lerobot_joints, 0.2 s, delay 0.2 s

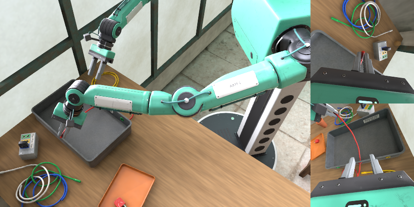R joints 69 36 -78 85 74 -42 -164, 755 -98 173, 48 53 -70, 58 -79 -20, 41. L joints 73 4 -61 31 -143 68 97, 905 157 149, 47 16 -87, 84 -39 38, 8. Torso joints 745. Base. Camera 703 832 1145, -14 -59 -79, -98 22 1
{"right_j1.pos": 69.5, "right_j2.pos": 35.8, "right_j3.pos": -78.3, "right_j4.pos": 84.9, "right_j5.pos": 73.5, "right_j6.pos": -42.0, "right_j7.pos": -163.7, "right_grip.pos": 37, "left_j1.pos": 73.3, "left_j2.pos": 3.6, "left_j3.pos": -61.0, "left_j4.pos": 31.3, "left_j5.pos": -143.1, "left_j6.pos": 67.6, "left_j7.pos": 96.8, "left_grip.pos": 7, "t1.pos": 744.9, "forward.pos": 0.0, "left.pos": 0.0, "turn_left.pos": 0.0}

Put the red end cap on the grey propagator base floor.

{"right_j1.pos": 69.5, "right_j2.pos": 35.8, "right_j3.pos": -78.3, "right_j4.pos": 84.9, "right_j5.pos": 73.6, "right_j6.pos": -42.0, "right_j7.pos": -163.7, "right_grip.pos": 37, "left_j1.pos": 67.5, "left_j2.pos": 6.1, "left_j3.pos": -57.8, "left_j4.pos": 40.0, "left_j5.pos": -138.8, "left_j6.pos": 77.2, "left_j7.pos": 119.6, "left_grip.pos": 0, "t1.pos": 744.1, "forward.pos": 0.0, "left.pos": 0.0, "turn_left.pos": 0.0}
